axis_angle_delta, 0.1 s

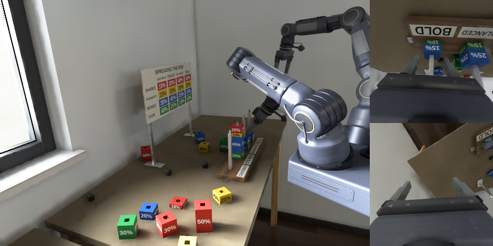R 578 -331 324, 17 2 -99, -11 99 0, 110. L 509 -13 78, 51 26 -82, -45 89 0, 63. Base. Camera -318 910 493, 80 -52 -29, -56 -83 -6

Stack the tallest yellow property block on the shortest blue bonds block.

right position: 0.0 0.0 0.0; rotation: -0.91 -0.41 -0.01 0.1
left position: -0.2 -0.2 4.9; rotation: 0.01 0.01 -1.00 6.5
base: 0.0 0.0 0.0
